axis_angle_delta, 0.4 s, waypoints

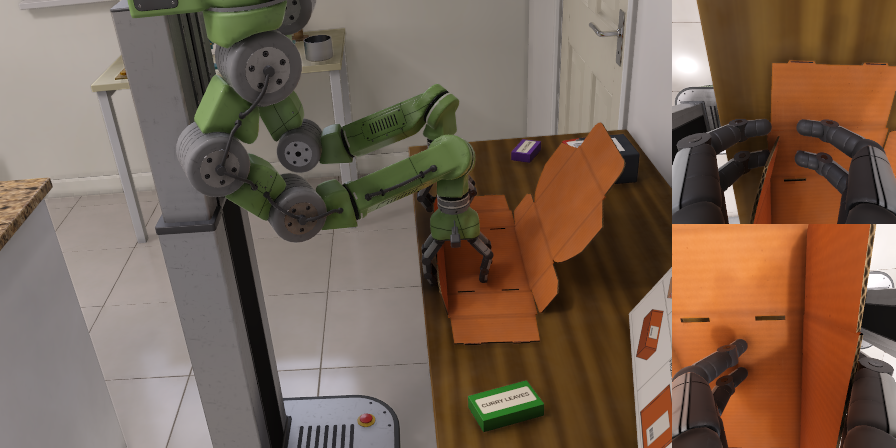R 377 -60 16, 2 1 -100, -100 3 -2, 80, tips 18 -48 147, 18 48 147, -18 48 147, -18 -53 146. L 378 204 19, 7 4 -100, 100 -3 6, 24, tips 19 20 131, 18 -20 130, -18 -21 131, -18 20 130. Base. Camera 294 -1319 849, -10 87 -49, 99 6 -11

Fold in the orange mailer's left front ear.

right position: -0.3 -0.2 -1.8; rotation: -0.25 0.97 0.01 3.1; gripper: 6.3; thumb: 0.0 1.1 -0.1; index: 0.0 -1.4 -0.1; middle: 0.0 -1.4 -0.1; ring: 0.0 1.2 0.1
left position: 5.0 -4.5 -0.9; rotation: -0.42 0.91 0.00 4.6; gripper: 2.4; thumb: 0.0 0.0 -0.1; index: 0.0 -0.1 0.0; middle: 0.0 0.0 0.0; ring: 0.0 0.0 -0.1
base: 0.0 0.0 0.0
